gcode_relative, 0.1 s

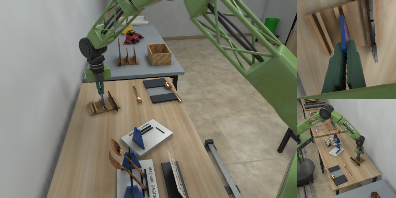R 972 132 77, 0 0 -100, -40 -92 0, 5. Base. Camera 247 581 582, 56 -62 -55, -74 -67 -1

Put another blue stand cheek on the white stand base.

G91 G1 X-0.7 Y0.0 Z8.0 A0.0 B0.0 C0.0 S0.0
